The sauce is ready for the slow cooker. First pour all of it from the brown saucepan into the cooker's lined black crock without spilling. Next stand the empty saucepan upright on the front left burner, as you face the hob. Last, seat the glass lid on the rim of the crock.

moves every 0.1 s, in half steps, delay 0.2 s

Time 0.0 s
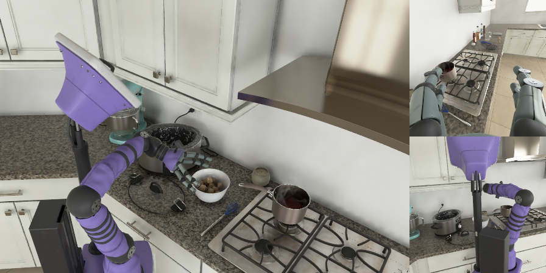C533 R508700506589535472469504405126t518426647i518574647m482574647r482426647e419682447

hold
R500494500
R500482500e500482500
R500466500e500464500
R500456500e500456500
R500448500e500458500
R500450500e500460500
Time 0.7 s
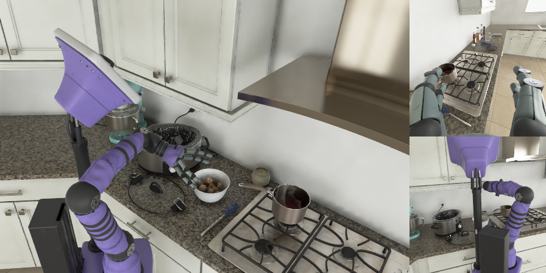C533 R508693506589535472469504405126t518426647i518574647m482574647r482426647e419675447

R500458500e500460500
R500462500e500460500
R500462500e500460500
R498468500e500460500
R498484500e500470500
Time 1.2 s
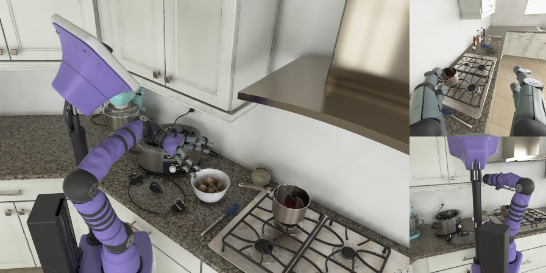C533 R508682506589536472469504405126t518426647i518574647m482574647r482426647e419666447

R500496500
hold
hold
hold
R507504504502502502500t500501500i500499500m500499500r500501500
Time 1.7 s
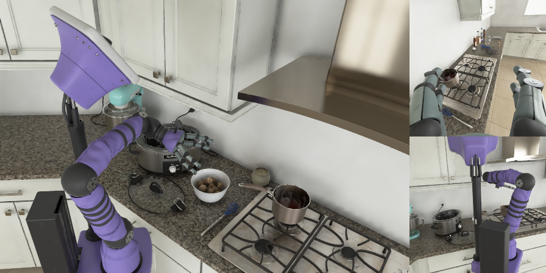C533 R508679506589535472469504405126t518426647i518574647m482574647r482426647e419660447

R517512508503502505500t500507500i500494500m500494500r500506500
R528520512505504507500t500512500i500488500m500488500r500512500
R537528517506506512500t500511500i500489500m500489500r500511500
R552538524511508517500t500509499i500489499m500489499r500511499
R563546529514510520500t500506500i500489500m500489500r500511500
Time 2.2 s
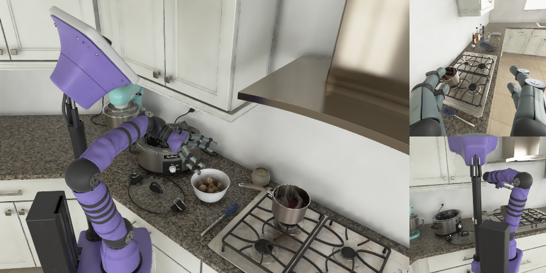C533 R514683508586542470465505406110t518437647i518563647m482563647r482437647e422658453

R571550532519510523500t500505500i500489500m500489500r500511500
R576554534524512528500t500505500i500488500m500488500r500512500
R577556532528512529500t500507500i500489500m500489500r500511500
R575554531531512527500t500508500i500489500m500489500r500511500
R570548528535514526500t500508500i500488500m500488500r500512500
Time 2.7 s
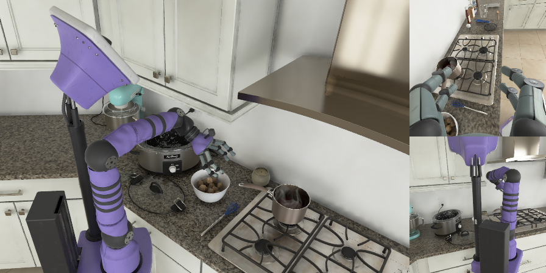C533 R531697516572564471454512412087t518446647i518548647m482548647r482452647e430655469

R564546527537514525500t500509500i500488500m500488500r500512500
R550536522532512520500t500509500i500488500m500488500r500512500
R538526515527510514500t500509500i500495500m500495500r500505500
R532522513524510512500t500511500i500495500m500495500r500505500
R528522511523508509500t500512500e534508504
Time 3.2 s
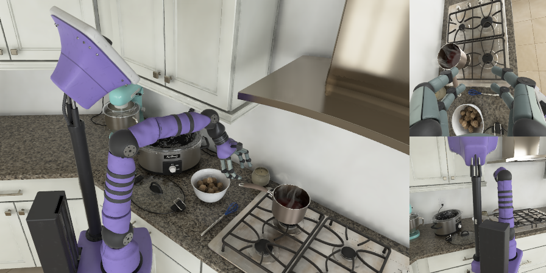C533 R549711524551585488438526426055t518460647i518531647m482531647r482469647e446657488

R523518509517506506500t500506499i500488498m500488498r500512498e535506483
R518512504515506505500t500501500i500499500m500499500r500501500e532504478
R514512503513506505500t500504499i500496499m500496499r500504499e529502480
R511510505513506505500t500502501i500504501m500504501r500496501e526504477
R513510505515506505500t500502500e527506479
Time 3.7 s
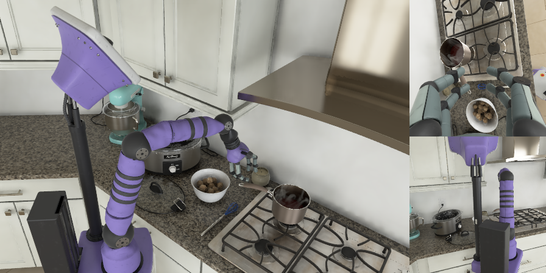C533 R555716527544590499431533436040t518470646i518525646m482525646r482475646e455658486

R522518511518506504500e533508479
R541532519524508503500e551516473
R555542521530512503500e565522467
R562548518529512500500e567526466
R566552517524510495500e565530467
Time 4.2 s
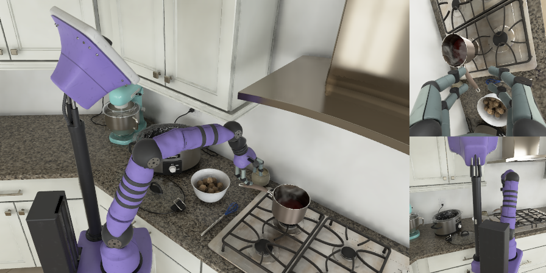C533 R562722530541591512425541447040t518472646i518527647m482527647r482473647e463661481

R569556513519508490500e562534469
R566554515513506487500e559536474
R562550516509506486500e555536486
R556546517507504487500e546532498
R546540514504502491500e537526508
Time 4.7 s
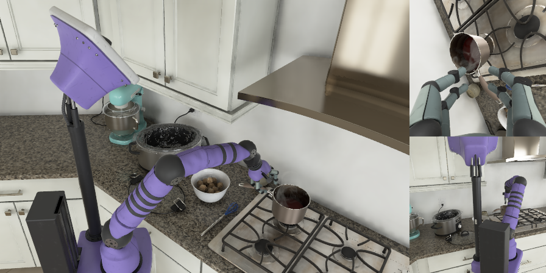C533 R581737535548584525425554462040t518472646i518528647m482528647r482472647e482670473

R536532512502502492500e528522512
R526524510
R517516508
R511510505
R506506501
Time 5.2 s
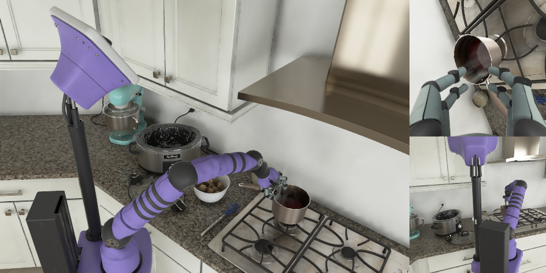C533 R592746539554580526428560465040t518472646i518528647m482528647r482472647e493678474

hold
R498498502
hold
hold
hold
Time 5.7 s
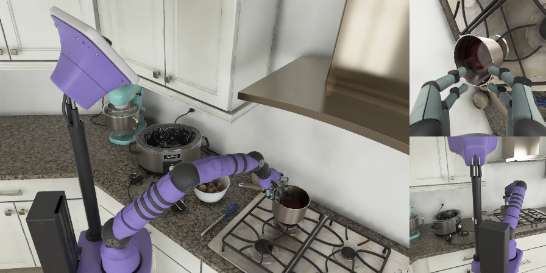C533 R593747539554580526428560465040t518472646i518528647m482528647r482472647e494679475

hold
hold
R498498500
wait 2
R500504500t500501500i500498500m500498500r500502500
R502512500500500502500t500505500i500494500m500494500r500506500
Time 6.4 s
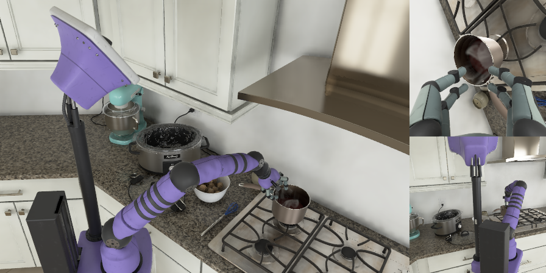C533 R593747539554580526428560465040t518472646i518528647m482528647r482472647e494678475

R504522499
R505530497499500504500t500505500i500495500m500495500r500505500
R505540497497500503500t500501500i500498499m500498499r500502499
R505546497497500503500t500506498i500490497m500490497r500510497
R505548497499500504500t500502500i500499500m500499500r500501500
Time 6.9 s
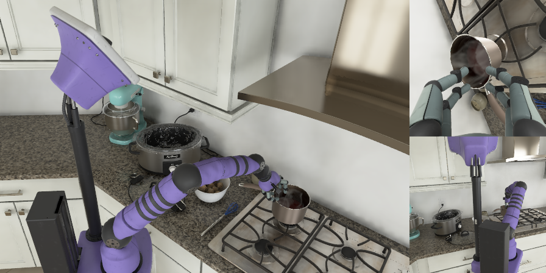C533 R594752539553581525427558465030t518477646i518522647m482522647r482478647e496680475

R503546497t500504499i500494498m500494498r500506498
R500540498500500502500t500499501i500504501m500504501r500496501
R498536500i500503501m500503501r500497501
R500530500
R500522500
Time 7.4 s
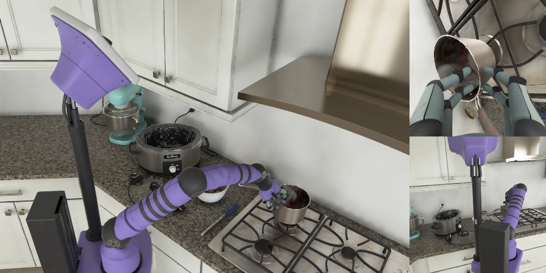C533 R594765539550583524425556464021t518480646i518518645m482518645r482482645e501685476

R497516497
R495510497
R497504497
hold
hold
